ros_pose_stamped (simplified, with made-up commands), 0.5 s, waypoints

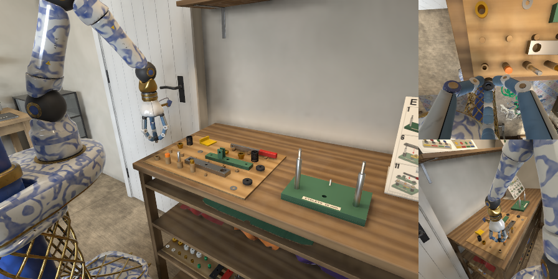R 298 -231 114, 0 0 -100, -77 -64 0, 19, tips 0 -17 147, 15 9 146, -16 9 146. Base. Camera -497 -760 464, 87 33 -38, 33 -94 -6
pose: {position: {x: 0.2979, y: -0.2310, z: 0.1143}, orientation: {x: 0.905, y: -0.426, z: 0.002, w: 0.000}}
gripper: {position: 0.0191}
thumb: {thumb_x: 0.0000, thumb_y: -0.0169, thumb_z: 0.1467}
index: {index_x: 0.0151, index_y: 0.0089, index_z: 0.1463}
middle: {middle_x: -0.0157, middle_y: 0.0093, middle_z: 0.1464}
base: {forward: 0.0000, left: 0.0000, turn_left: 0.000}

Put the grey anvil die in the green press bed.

pose: {position: {x: 0.2975, y: -0.2322, z: 0.1141}, orientation: {x: 0.905, y: -0.426, z: 0.002, w: -0.001}}
gripper: {position: 0.0042}
thumb: {thumb_x: 0.0000, thumb_y: -0.0087, thumb_z: 0.1425}
index: {index_x: 0.0058, index_y: 0.0030, index_z: 0.1411}
middle: {middle_x: -0.0058, middle_y: 0.0029, middle_z: 0.1413}
base: {forward: -0.0096, left: -0.0596, turn_left: -0.088}
